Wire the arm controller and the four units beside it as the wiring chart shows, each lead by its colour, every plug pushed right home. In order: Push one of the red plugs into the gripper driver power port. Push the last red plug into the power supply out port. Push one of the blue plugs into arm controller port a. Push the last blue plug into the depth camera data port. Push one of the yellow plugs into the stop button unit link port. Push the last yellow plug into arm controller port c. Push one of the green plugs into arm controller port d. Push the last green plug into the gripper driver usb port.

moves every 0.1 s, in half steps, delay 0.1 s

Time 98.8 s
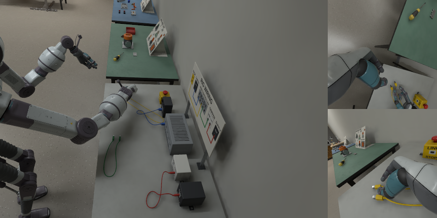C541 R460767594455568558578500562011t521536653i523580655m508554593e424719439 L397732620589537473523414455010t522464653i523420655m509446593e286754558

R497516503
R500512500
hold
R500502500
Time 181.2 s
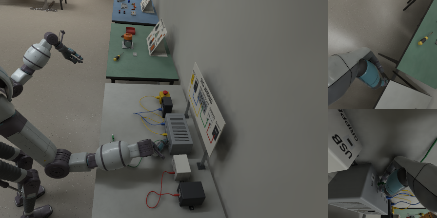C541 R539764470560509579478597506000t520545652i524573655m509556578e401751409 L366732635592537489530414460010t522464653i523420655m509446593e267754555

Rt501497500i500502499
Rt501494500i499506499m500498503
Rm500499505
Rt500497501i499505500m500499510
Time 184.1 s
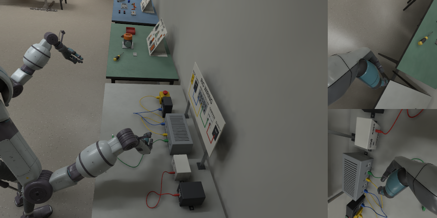C541 R511740456527528592533587464008t521538653i523578655m508555593e391749373 L366732635592537489530414460010t522464653i523420655m509446593e267754555

R448490502489474474500
R448492502489474474500
R448494502489474474500
R447498503489476474500
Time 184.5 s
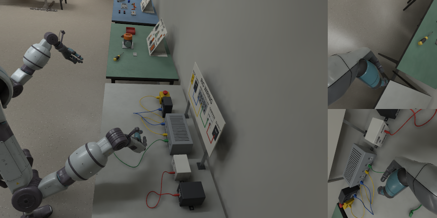C541 R497739457514534593559573465008t521538653i523578655m508555593e383748363 L366732635592537489530414460010t522464653i523420655m509446593e267754555

R448502506487476473500
R448508506487474473500
R448510506489474474500
R448514506489474474500e465486457
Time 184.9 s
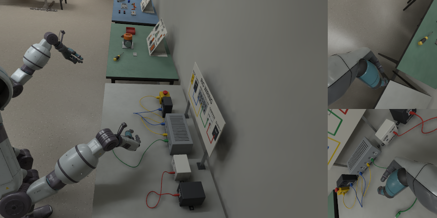C541 R485741458504541591578555472008t521538653i523578655m508555593e375747355 L366732635592537489530414460010t522464653i523420655m509446593e267754555

R450516507487474473500e467484455
R452522507487476473500e467484461
R452526507488476476500e467484463
R455528506488474476500e469482464
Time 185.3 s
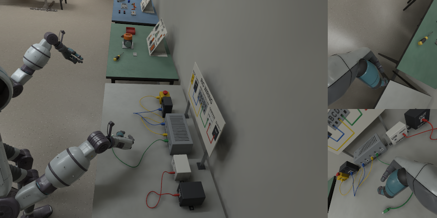C541 R476745459497549587590539481008t521538653i523579655m508555593e368743346 L366732635592537489530414460010t522464653i523420655m509446593e267754555

R457530506487474473500e473482465
R459534507487476473500
R461538505489476474500
R465538505489474474500
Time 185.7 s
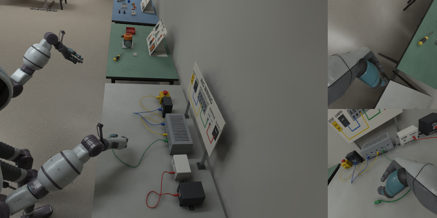C541 R465754460492560579599516499008t521538653i523578655m508555593e362739339 L366732635592537489530414460010t522464653i523420655m509446593e267754555

R468542503488474476500
R477536502490480478500
R483530501492484483500
R489520501495490490500
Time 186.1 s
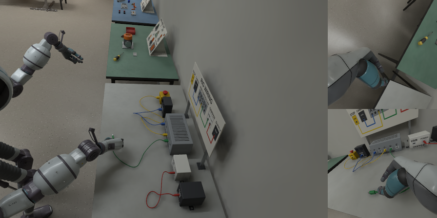C541 R461761460490567573599502511008t521538653i523579655m508555593e362734333 L366732635592537489530414460010t522464653i523420655m509446593e267754555

R494510500
R498502501501498498500
hold
hold
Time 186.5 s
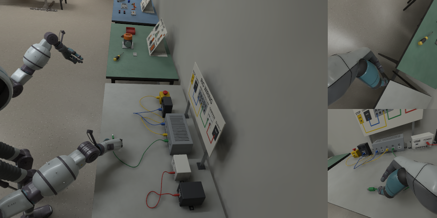C541 R460762461490568573599500514008t521538653i523578655m508555593e362733332 L366732635592537489530414460010t522464653i523420655m509446593e267754555

hold
R493508525
R486516548
R485522552
R486524542
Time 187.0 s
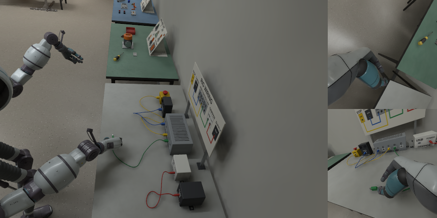C541 R458764467490568573599500514008t521538653i523578655m508555593e361740339 L366732635592537489530414460010t522464653i523420655m509446593e267754555

R488526526
R494520513
R499516504
R502512501
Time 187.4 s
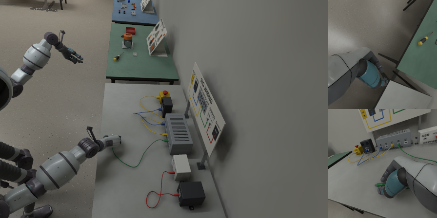C541 R456770472490568573599500514008t522538653i523578655m508555593e359743343 L366732635592537489530414460010t522464653i523420655m509446593e267754555

R500508500
hold
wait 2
R499502502t498502500i501497500
Rt498504500i501496500
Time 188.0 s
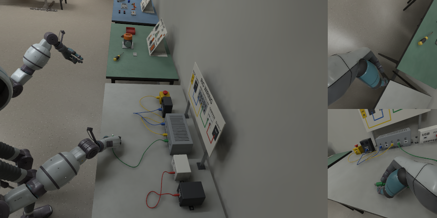C541 R456770472489568573599500514007t523538653i524578655m508555593e359743343 L365732635592537489530414460010t522464653i523420655m509446593e267754555

Ri500496500
R499502502t498504500i500496500
Rt498505500i500496500
Rt498505500i501495500
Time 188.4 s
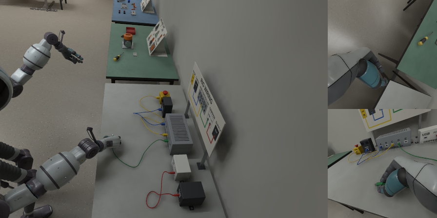C541 R456770472490568573599500514002t523542654i524573655m508555593e359743343 L365732635592537489530414460010t522464653i523420655m509446593e267754555

Rt498505500i501495500
Rt498505498i500496498m500500499
R502500501t499512495i502489495m500500496
R505490497t500519493i503482493
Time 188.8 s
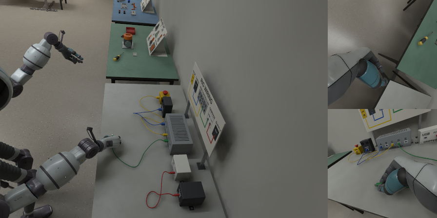C541 R456770472490568573599500514000t523544654i524571655m508555592e359743343 L365732635592537489530414460010t522464653i523420655m509446593e267754555

R510474493499500502500t500516495i502485495m500500496
R518456487504506507500t500509497i501491497m500500496
R524448482508512515500t500507498i501494498m500500496
R527446479512518522500m500500496
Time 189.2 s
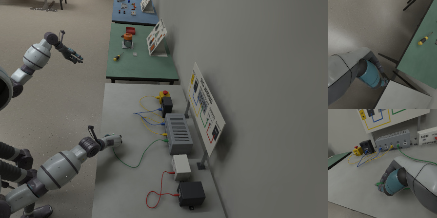C541 R459763470489566574599504511000t523545653i524570655m508555587e362742342 L366732635592537489530414460010t522464653i523420655m509446593e267754555

R530446475514522525500m500500496
R532450474516522525500t500509497i501491497m500500496
R535452471516522525500t501511497i502490497m500500496
R538456469515524527500t501513496i502488496
